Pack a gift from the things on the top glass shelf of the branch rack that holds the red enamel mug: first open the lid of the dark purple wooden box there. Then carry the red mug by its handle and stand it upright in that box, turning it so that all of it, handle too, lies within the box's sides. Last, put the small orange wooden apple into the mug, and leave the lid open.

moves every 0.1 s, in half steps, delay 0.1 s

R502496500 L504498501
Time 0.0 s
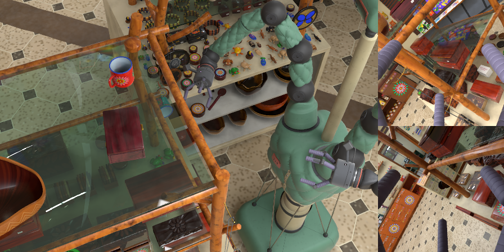C555 R508892557473507404410533528102e584824613 L592828444408507538538521590102e682812500

R502494500 L504494501
R502486500e498490500 L504488501e500490498
R504476501e498480500 L502476498e500478498
R504464499e498466500 L502464498e498464498
R504452499e498454500 L502452498e498452498
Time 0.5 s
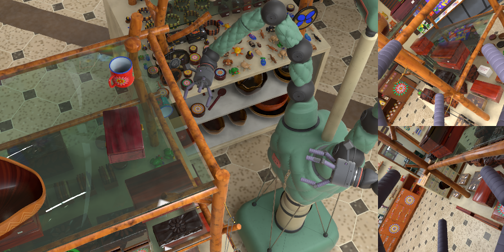C555 R508890557473507404410533528102e585822613 L591826444408507538538521590102e682809500

R502440500e498444500 L504440501e500444500
R502428500e502436500 L504430501e502440500
R502426500e504436499 L504428501e502440500
R502428498e504438499 L504430501e502440498
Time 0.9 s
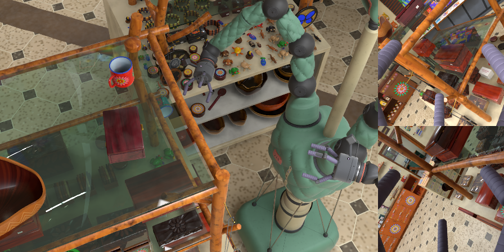C555 R508881557473507404410533528102e585812613 L592817444408507538538521590102e682800501

R504434499e502442498 L504434499e502442498
R504440501e500446500 L504442499e500446498
R504446501e498448500 L502446498e500448498
R502444500e498448500 L502444500e500448500
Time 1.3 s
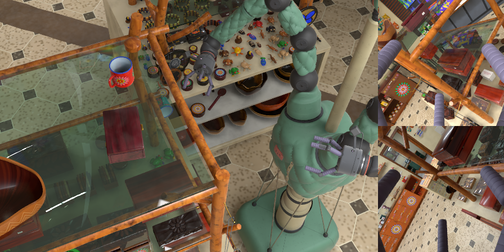C555 R508870557473507404410533528102e586803612 L592807444408507538538521590102e682791500

R502442500e498444500 L504440501e500444500
R502440500e498444500 L504442501e500442500
R504440501e498444500 L504442501e500442500
R504440499e498444500 L504442501e500442498
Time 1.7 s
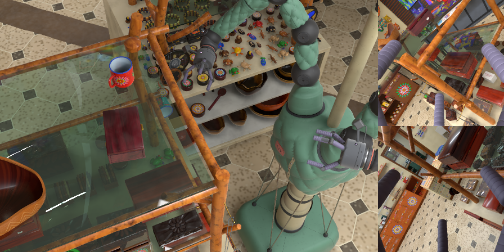C555 R508863557473507404410533528102e586796612 L592799444408507538538521590102e682784501

R504440499e500444500 L504440501e500444498
R502442500e498446500 L504442499e500444498
R502444500e498448500 L504444499e500446498
R502444500e498448500 L504446499e500448498
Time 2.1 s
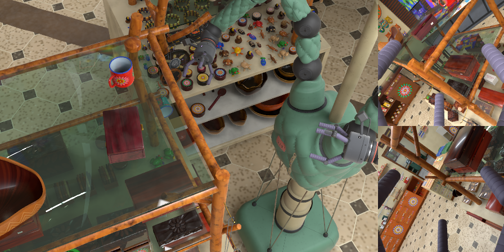C555 R508852557473507404410533528102e586785612 L592789444408507538538521590102e682773501

R504448501e498450500 L504450501e500450500
R504448499e498450500 L502448500e500450500
R504442499e498446500 L504442501e500446500
R502442500e498446500 L504442501e500444500
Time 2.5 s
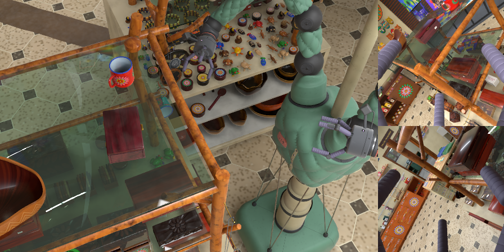C555 R508844557473507404410533528102e585776612 L591781444408507538538521590102e682764501

R502442500e496444501 L504444501e498442498
R502450500e491448503 L504452499e496442497
R504458501e491454503 L502458498e496448497
R504470501e494468501 L504470499e498464498
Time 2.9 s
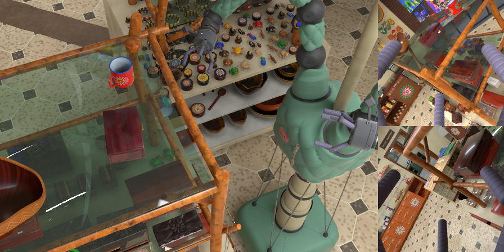C555 R508836557473507404410533528102e585769612 L592773444408507538538521590102e682757501

hold
hold
hold
hold
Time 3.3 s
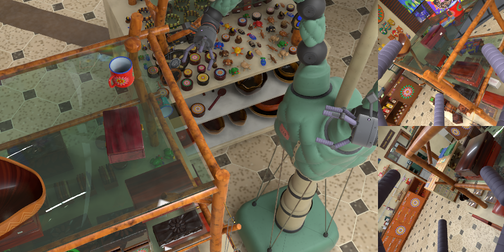C555 R508833557473507404410533528102e584765613 L592770444408507538538521590102e682753500

L498498502500500500466
L471504506503496496500
L439514513504490490460
L404522518506486485460
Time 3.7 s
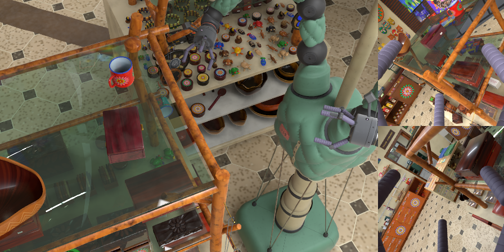C555 R508833557473507404410533528102e584765613 L587771445407509536537519591102e684754499

L383528522507482483460
L373532523509480481500
R502496498 L369534524509478481500
L367534524509478481460
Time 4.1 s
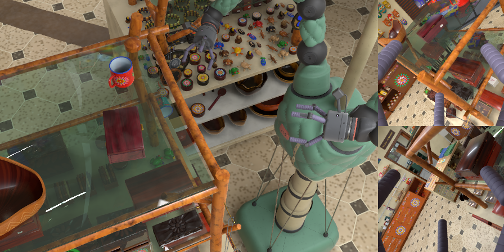C555 R508833557473507404410533528102e584765613 L567776448405517528530511595089e691757487

L365532526509478481460
L364532528509478483460
L364532528506478487460
L366532528505478491465
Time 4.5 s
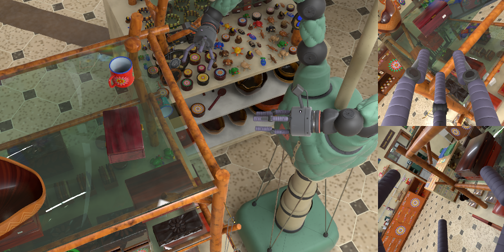C555 R508833557473507404410533528102e585765613 L545782452405526518519504598017e684757473

L366532526505478493500
L366530526505478495500
L365530526503480496500
L364530528502480500500
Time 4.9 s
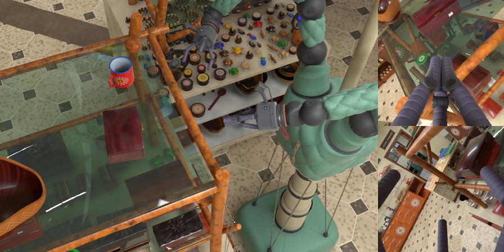C555 R508833557473507404410533528102e585765613 L523787456405530507508501600002e666755465

L364530528502480502500
L366530526501478504500
L366528526501478506500
L366528526499478508500
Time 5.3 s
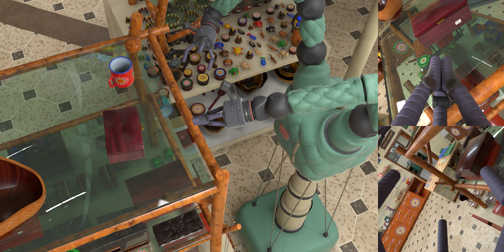C555 R508833557473507404410533528102e585765613 L500793460404529497497500600002e645759464

L366528526499480508500
L377526524499482508500
L394522518501484506500
L431514512501488506500
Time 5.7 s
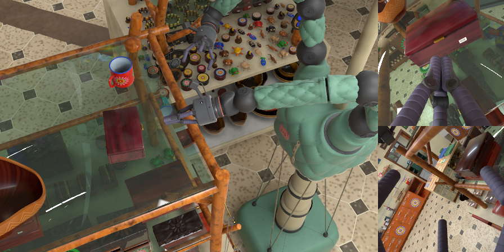C555 R507833557473507404410533528102e585765613 L479798464404525487486500599002e624766468

L467506505
hold
hold
hold
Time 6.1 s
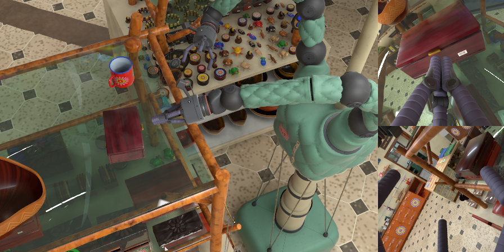C555 R508833557473507404410533528102e585765613 L475799465404524484483500599002e620768470

L502498498
hold
hold
L505494497
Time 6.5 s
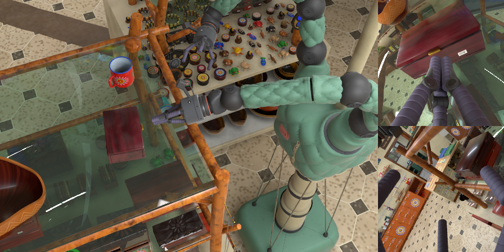C555 R507833558473507404410533528102e585765613 L474799465404524484483500599002e619769470

hold
hold
hold
hold
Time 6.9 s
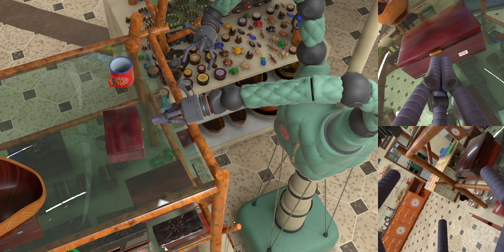C555 R508833557473507404410533528102e585765613 L475799465404524484483500599002e619768470

hold
hold
L495514493
L484532487500498498500
L472546484
